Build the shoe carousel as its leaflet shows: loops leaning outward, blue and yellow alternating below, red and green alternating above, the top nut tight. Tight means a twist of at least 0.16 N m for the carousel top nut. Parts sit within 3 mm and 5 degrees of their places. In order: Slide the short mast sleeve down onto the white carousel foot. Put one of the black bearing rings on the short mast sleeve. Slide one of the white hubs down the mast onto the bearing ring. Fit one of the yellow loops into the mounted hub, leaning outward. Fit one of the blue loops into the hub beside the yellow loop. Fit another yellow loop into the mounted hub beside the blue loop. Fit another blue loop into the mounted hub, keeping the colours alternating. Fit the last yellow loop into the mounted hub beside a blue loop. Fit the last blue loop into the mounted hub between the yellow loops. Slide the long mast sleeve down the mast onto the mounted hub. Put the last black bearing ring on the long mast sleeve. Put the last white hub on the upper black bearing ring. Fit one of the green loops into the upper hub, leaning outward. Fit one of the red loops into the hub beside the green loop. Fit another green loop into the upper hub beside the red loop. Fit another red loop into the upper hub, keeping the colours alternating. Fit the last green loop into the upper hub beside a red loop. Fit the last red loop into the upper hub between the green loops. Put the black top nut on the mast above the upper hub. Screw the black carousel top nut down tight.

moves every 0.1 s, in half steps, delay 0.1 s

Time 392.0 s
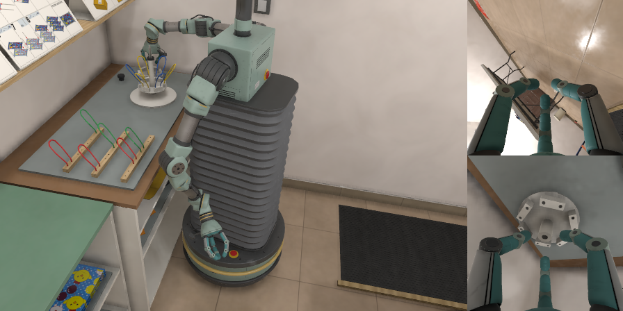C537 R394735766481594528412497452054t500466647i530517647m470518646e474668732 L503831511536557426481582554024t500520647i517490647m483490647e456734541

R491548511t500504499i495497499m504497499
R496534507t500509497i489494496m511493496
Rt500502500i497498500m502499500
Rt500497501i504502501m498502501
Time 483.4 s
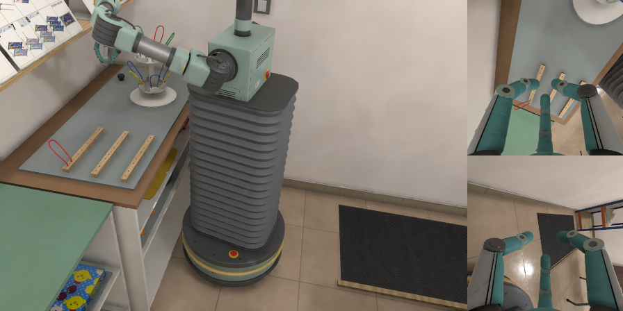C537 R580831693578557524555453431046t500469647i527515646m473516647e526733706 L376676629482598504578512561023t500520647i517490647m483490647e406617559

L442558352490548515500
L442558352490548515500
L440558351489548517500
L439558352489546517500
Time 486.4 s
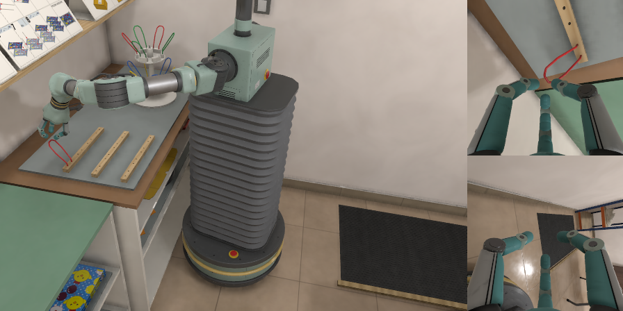C537 R580831692578557524555453431046t500469647i527515646m473516647e526733706 L340716555458591508589542483023t500520647i517490647m483490647e418645509

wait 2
L494514501
L486530503500502500500
L481544504
L481546504
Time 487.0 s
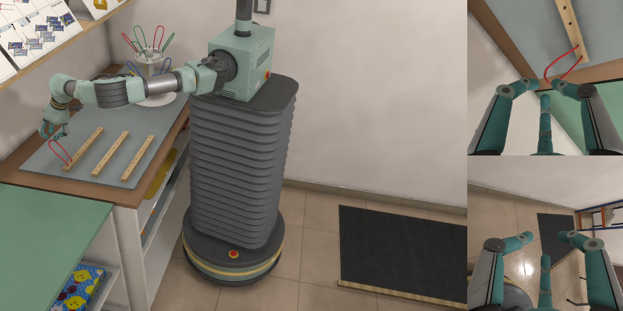C537 R580831692578557524555453431046t500469647i527515646m473516647e526733706 L339718555458591508589542483023t500520647i517490647m483490647e418645510

L488532504
L493516503
hold
L502498501
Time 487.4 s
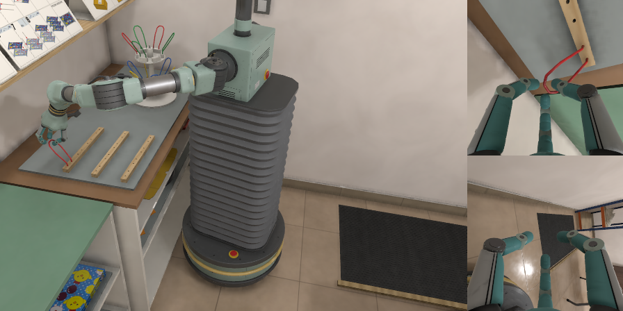C537 R580831692578557524555453431046t500469647i527515646m473516647e526733706 L336724556459591508589542482023t500520647i517490647m483490647e415648513

hold
hold
Lt500494500i495502500m505503500
L502498501
Lt500494500i495503500m505503500
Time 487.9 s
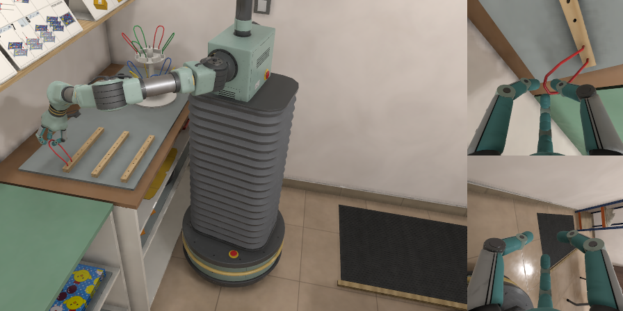C537 R580831692578557524555453431046t500469647i527515646m473516647e526733706 L336725556459591508589542482016t500516647i514492647m486492647e415648513

L502500501t500494500i495503500m505503500
L502500501t500494500i495503500m505503500
L502500501t500494499i495503499m506503499
L502500501t500499499i495503499m506503499
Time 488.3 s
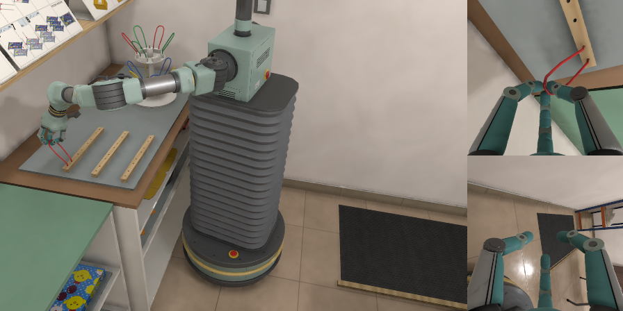C537 R580831692578557524555453431046t500469647i527515646m473516647e526733706 L336725556459591508589542482004t500510647i509495647m491495647e415649513

L502496501i495503499m501500499
L504480501t500497499i498501499m502501499
L513460499t500493497i495503496m506503496
L535440497500498500500t500492497i494503496m508504496
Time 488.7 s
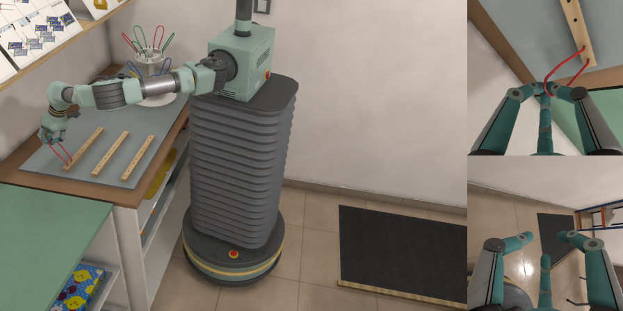C537 R580831692578557524555453431046t500469647i527515646m473516647e526733706 L336724556459591508589542482000t500508646i506496646m493496647e415648513

L559428498501496498500
L577420522505484496500
L581414551513470492500
L583408585518454488500e496454514
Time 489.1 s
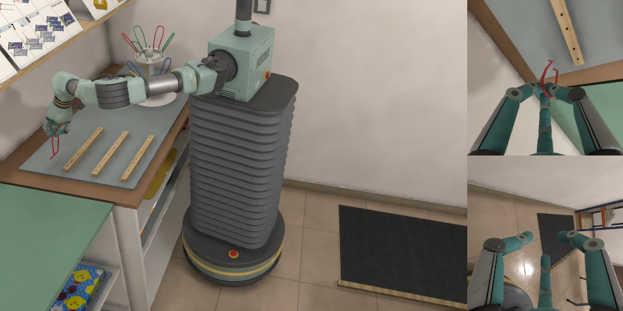C537 R580831692578557524555453431046t500469647i527515646m473516647e526733706 L344714557459591508590542487000t500507646i506496646m494496646e419645508

L583406607522444485500e483446534
L585408622523436484500
L588412629524432482500
L591420631524430482500
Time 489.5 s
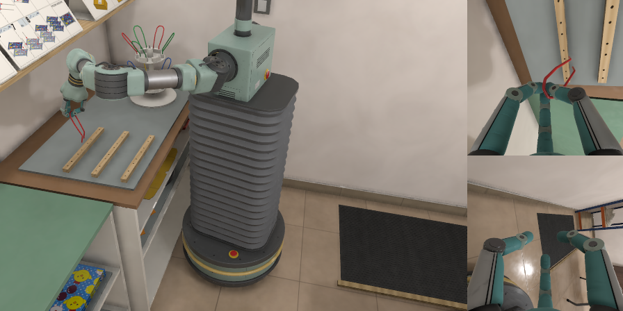C537 R580831692578557524555453431046t500469647i527515646m473516647e526733706 L358699575465593507592533522000t500507646i506496646m494496646e417635513

L594426633522428481500
L596432635521426483500
L598434636521424483500
L597436637521422483500
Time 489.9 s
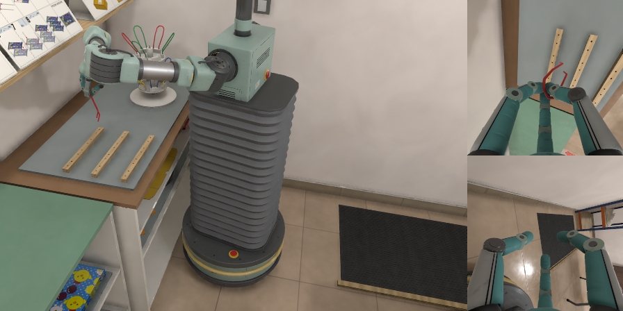C537 R580831692578557524555453431046t500469647i527515646m473516647e526733706 L372689595471596505578521559000t500507646i506496646m494496646e411628526

L597436637519422482500
L598436636518420483500
L598436636516420482500
L596436635515418484500
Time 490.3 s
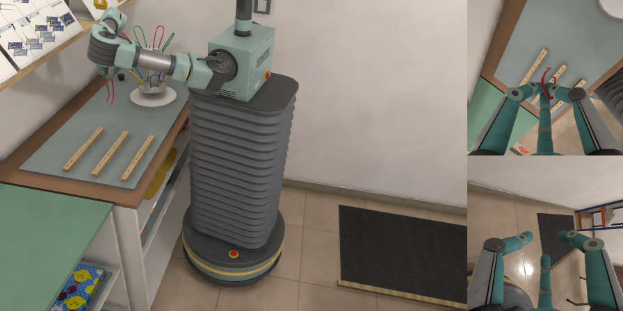C537 R580831692578557524555453431046t500469647i527515646m473516647e526733706 L385680614477597504553509584000t500507646i506496646m494496646e408623539

L595434636515418484500
L595434636513418484500
L593432635512416486500
L593432635510418485500
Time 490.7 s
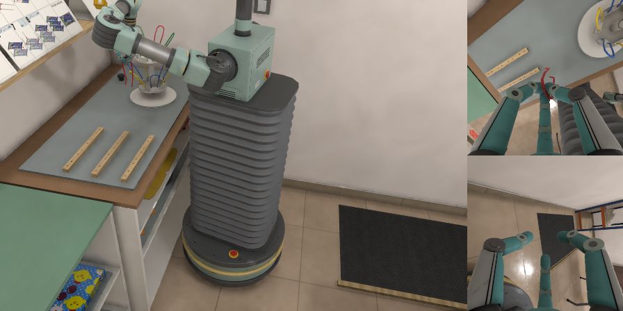C537 R580831693578557524555453431046t500469647i527515646m473516647e526733706 L399671634484599503513499599000t500507646i506496646m494496646e406617560

L589434637508418484500
L581438644507424486500
L570442649504430486500
L556448656503438488500
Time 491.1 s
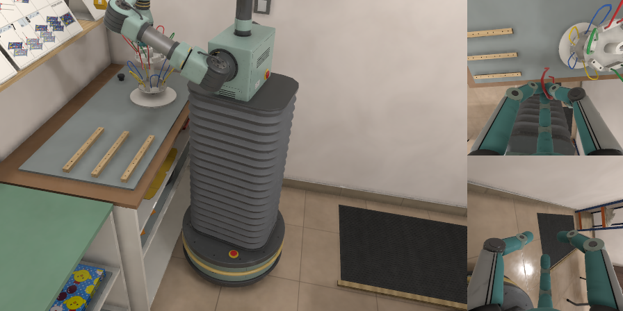C537 R580831693578557524555453431046t500469647i527515646m473516647e526733706 L413661656491600501470496595000t500507646i506496646m494496646e410612583

L546454657502446487500
L535464644500456488500
L526474625501464491500
L510494595502476494500
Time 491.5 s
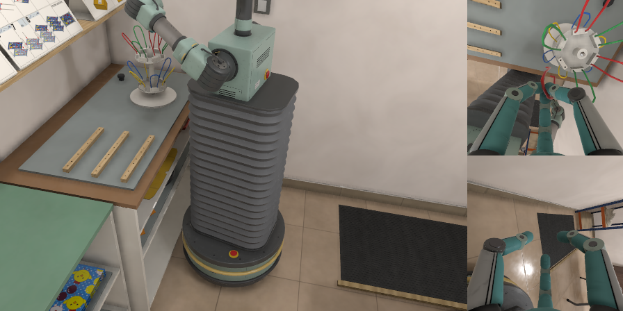C537 R580831693578557524555453431046t500469647i527515646m473516647e526733706 L420654680498600499445500583000t500507646i506496646m494496646e423609608

L496516564502486497500
L490532537
L491536518
L496526507
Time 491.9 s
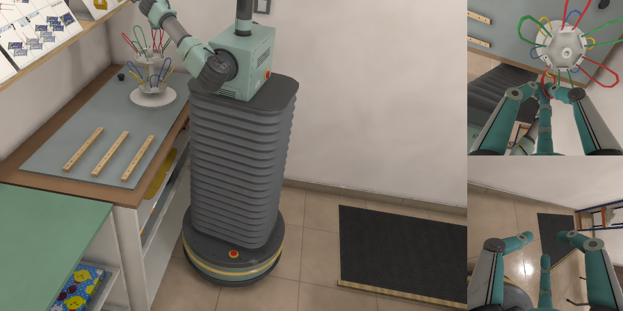C537 R580831693578557524555453431046t500469647i527515646m473516647e526733706 L420658691500600499438501578000t500507646i506496646m494496646e432613623

L500514500
hold
L502500497502500501500
hold
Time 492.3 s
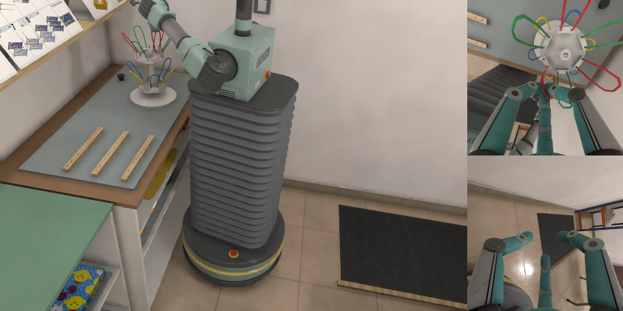C537 R580831693578557524555453431046t500469647i527515646m473516647e526733706 L419660692500600500438501578000t500507646i506496646m494496646e432614624

hold
hold
hold
hold
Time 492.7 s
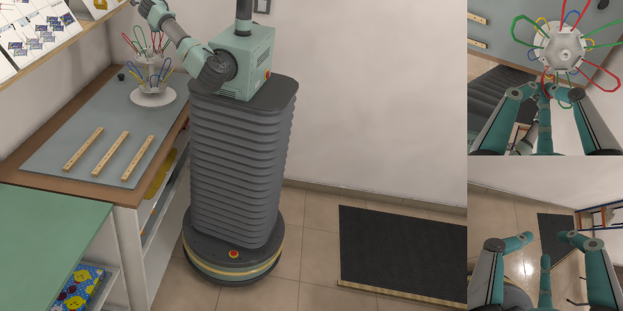C537 R580831693578557524555453431046t500469647i527515646m473516647e526733706 L419660692500600500438500578000t500507646i506496646m494496646e431614623

hold
hold
L501498491
hold
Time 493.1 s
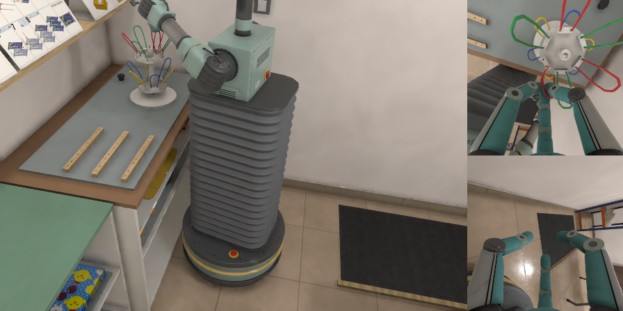C537 R580831693578557524555453431046t500469647i527515646m473516647e526733706 L419660692500600500438500578000t500507646i506496646m494496646e431614623

hold
hold
hold
hold
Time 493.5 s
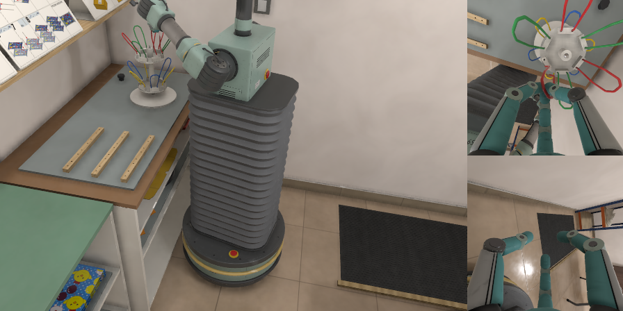C537 R580831693578557524555453431046t500469647i527515646m473516647e526733706 L419660691500600500438500578000t500507646i506496646m494496646e431614623

hold
hold
hold
hold
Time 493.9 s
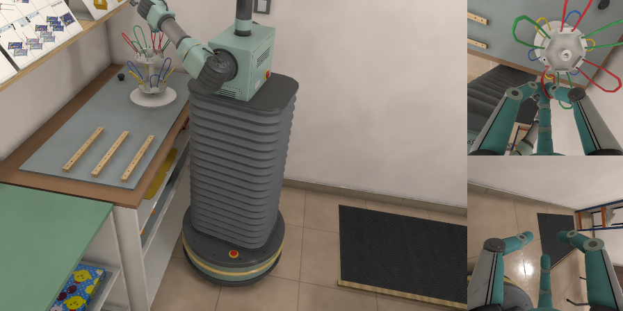C537 R580831693578557524555453431046t500469647i527515646m473516647e526733706 L419660691500600500438500578000t500507646i506496646m494496646e431614623

hold
L501502496499498502500
L498504496497498505500
L495508497495496508500
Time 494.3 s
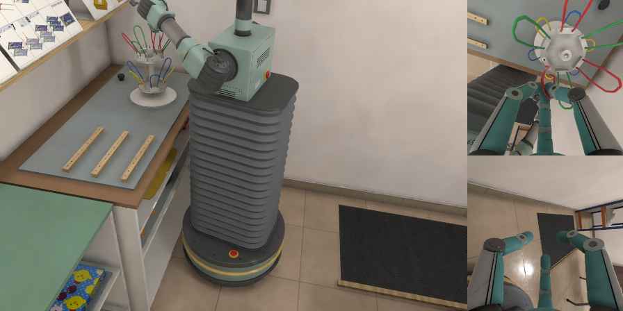C537 R580831693578557524555453431046t500469647i527515646m473516647e526733706 L419660691500600500437500578000t500507646i506496646m494496646e431614623

L494508498493494510500
L494508498493494510500
L495508497493494507500
L498510496
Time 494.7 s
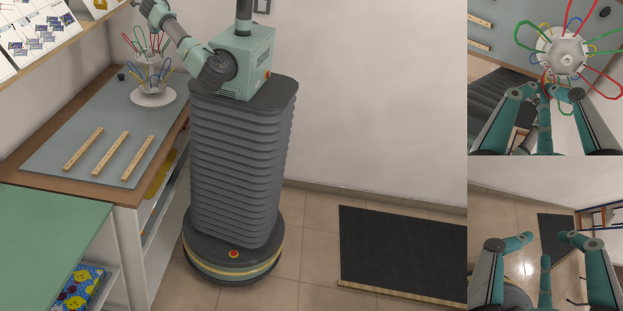C537 R580831693578557524555453431046t500469647i527515646m473516647e526733706 L418662691495600496435500576000t500507646i506496646m494496646e432614624

L498512496498498503500
hold
L501504496
hold
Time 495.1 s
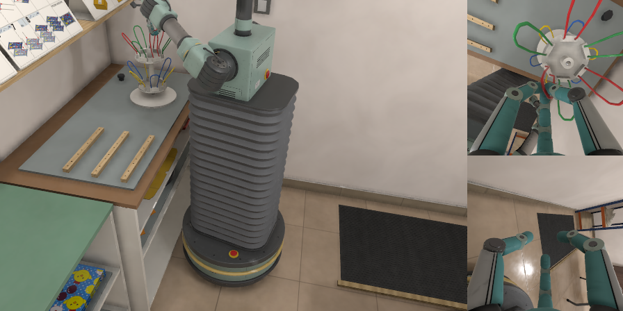C537 R580831693578557524555453431046t500469647i527515646m473516647e526733706 L417664691493600495434500576000t500507646i506496646m494496646e433615626

hold
hold
L509502489
L516504482
L527508470
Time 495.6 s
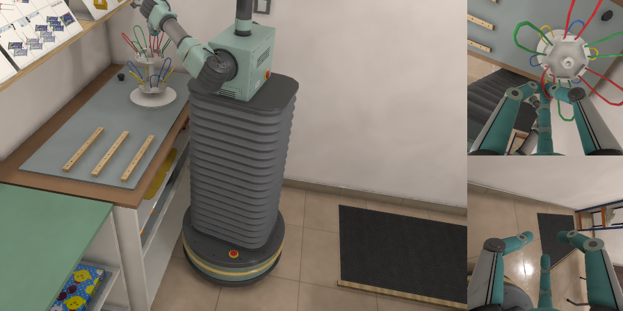C537 R580831693578557524555453431046t500469647i527515646m473516647e526733706 L418664691493600495434500575000t500507646i506496646m494496646e432615625

L536510459
L542514454
L543518452
L538522460
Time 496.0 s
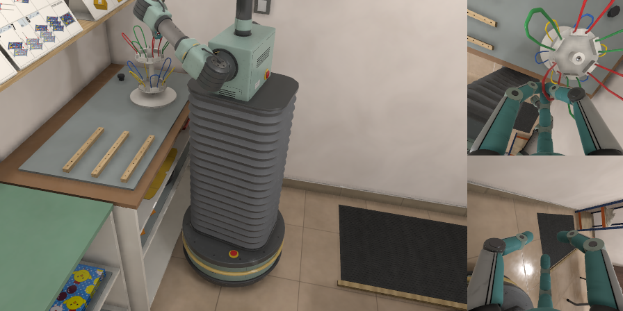C537 R580831693578557524555453431046t500469647i527515646m473516647e526733706 L423666686493600495434499575000t500507646i506496646m494496646e427614619

L530526469
L519526479
L510526485498504499500
L490518482500518500500
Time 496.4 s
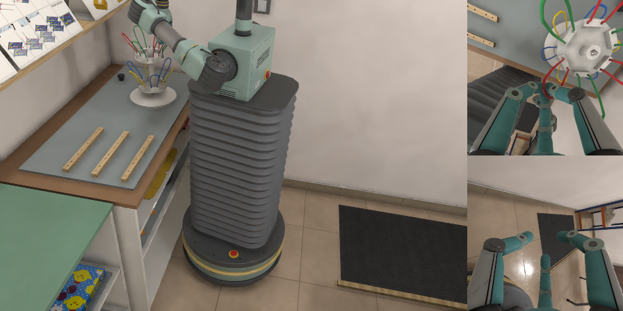C537 R580831693578557524555453431046t500469647i527515646m473516647e526733706 L427671681493600495435499576000t500507646i506496646m494496646e422617614

L471510474500538500500e478512476
L445502464500562500500
L426498459500582500500
L419498464500586500500
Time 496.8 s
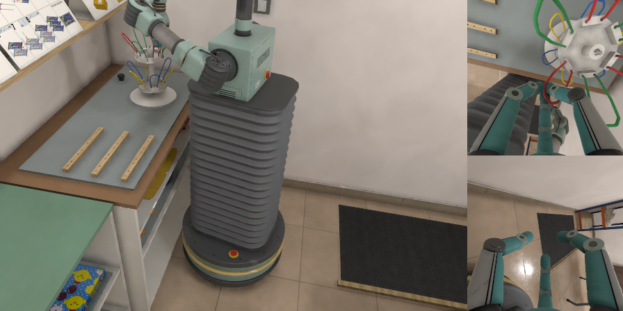C537 R580831693578557524555453431046t500469647i527515646m473516647e526733706 L420672677492600496456500590000t500506646i506496646m494496646e418618609

L427496473500576500500
L473496487500530500500
L519496500500484500500
L540496505500466500500t500497499i496502498m505503498
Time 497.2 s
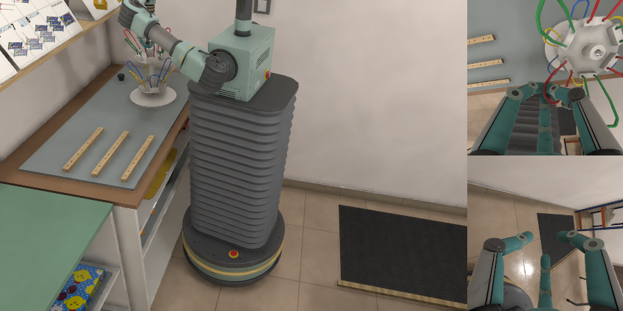C537 R580831693578557524555453431046t500469647i527515646m473516647e526733706 L412672674492600499483500598000t500507646i506496646m494496646e416617605

hold
Lt500496498m505504497
Lt500495498i494504497m507504496
L501498496500498500500t500494497i493504496
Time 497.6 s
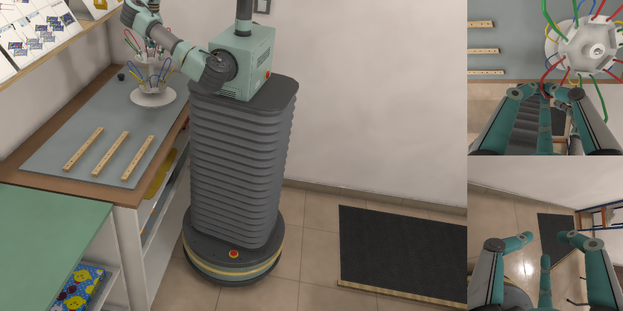C537 R580831693578557524555453431046t500469647i527515646m473516647e526733706 L417672675492600497469500595000t500507647i507496646m494496647e417617607

Lm507504496
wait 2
Lt500497498i496503498m505503497
R498496499t500505500i497498500m504497500 L502498497i496502498
R483482503t500512500i490494500m510494500 Lt500500499i500500499m501501498
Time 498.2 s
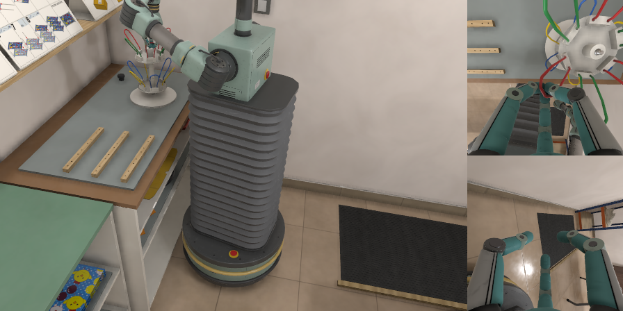C537 R580831693578557524555453431046t500469647i527515646m473516647e526733706 L417672675492600497468500595000t500507647i507496646m494496647e417617607

R461464508498498503500t500505499i495497499m505496498 L502494497t500507500i506497500m494497500
R432440516497498505500t500503499i498499500m503498499 L501478498t500512500i510494500m490494500
R408420521495498508500t500501500i498499500m502499500 L504458498m490494500
R389404528495498508500t500508498i492496498m508496498 L513450492
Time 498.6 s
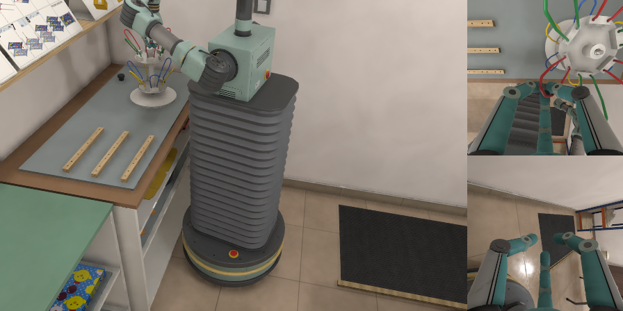C537 R576827694578558524556453432031t500477646i521512646m480511646e522731711 L417672675492600497468500595010t500514646i511494646m489494646e417617607

R379392528493498510500t500502500i498499500m502499500e441412593 L528450483
R375386530493496510500t500503499i497498499m503498499e446406589 L556450470
R373382529493496510500t500507497i491495496m509495496 L579452456
R376380529493494510500t500501500i498499500m501499500 L596470448
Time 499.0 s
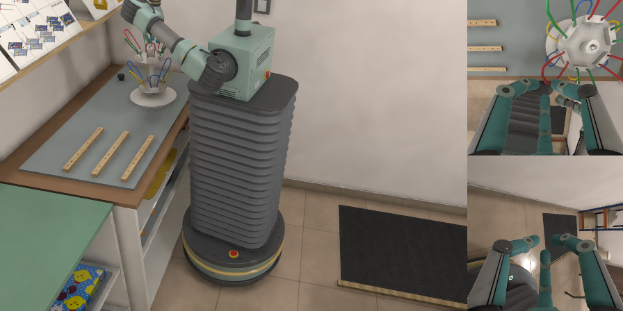C537 R558812698574563523560454434022t500481646i517510646m484509645e513718725 L420664674492600497468500595023t500520646i517490647m483490646e419612605

R380376529495494508500t500505498i493496497m507496497 L598494445e488500478
R386370528495494508500t500495503i505503503m495503503 L586518453
R392366527497494508500t500496502 L565530463
R397362526497494508500 L541526477
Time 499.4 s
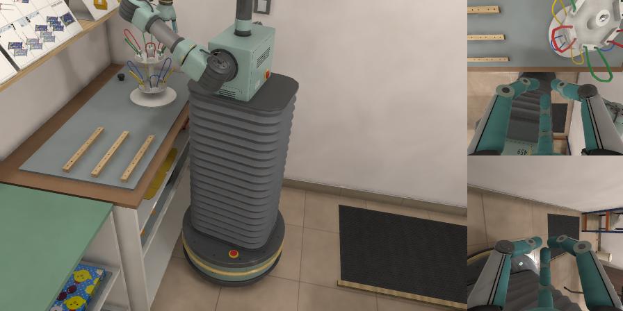C537 R537792703569569523565456438014t500484645i513507645m488507645e504698738 L436663666491600497469500595024t500520646i517490647m483490646e418610601

R403358525499492509500
R408352524500492507500
R415348521502492508500
R418344520503492507500
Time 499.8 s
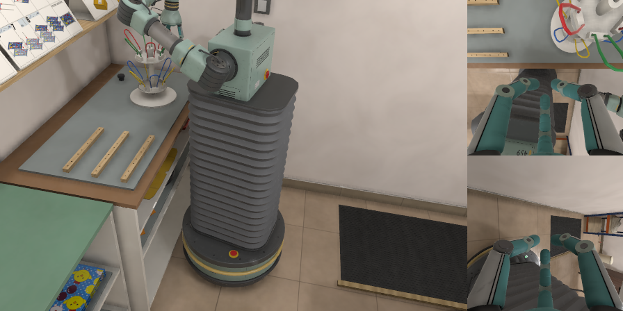C537 R523773707565572525569458441022t500481646i516510646m484509646e500685743 L439665664492600497468500595024t500520646i517490647m483490646e417612601

R420344520505492508500
R422344521505490508500e485380516
R422344521505490508500e491384511
R422342521503490507500
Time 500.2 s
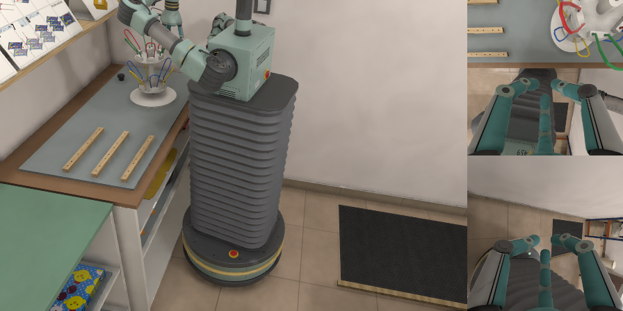C537 R510750711560575528573463443022t500481646i517510647m484509646e496666747 L439665664492600497468500595024t500520646i517490647m483490646e417612601

R422342521503492507500 L502498497
R423342519501492510500
R423342519500492512500
R423342519496492514500
